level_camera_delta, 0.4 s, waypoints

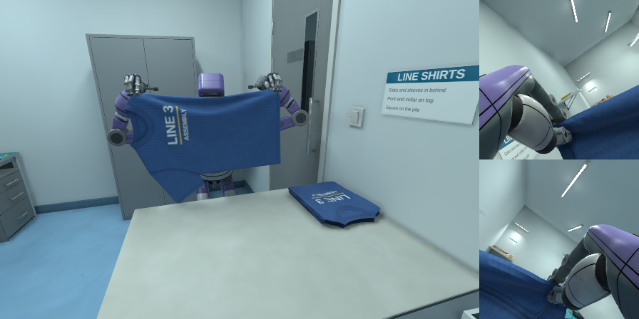R -432 13 984, 19 62 -76, 15 -79 -60, 0, tips 15 37 125, 22 52 126, 1 53 127, -12 47 122. L 168 13 1137, 19 62 -76, -15 79 60, 0, tips 16 -37 124, 22 -52 126, 4 -52 125, -12 -47 122. Base. Camera 1334, -1 30 95, 100 2 0

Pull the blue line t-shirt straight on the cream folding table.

R500500500500500500499t505542477i496474487m504487493r500501500 L500500500500500500500t504463480i496524488m501512494r500500500
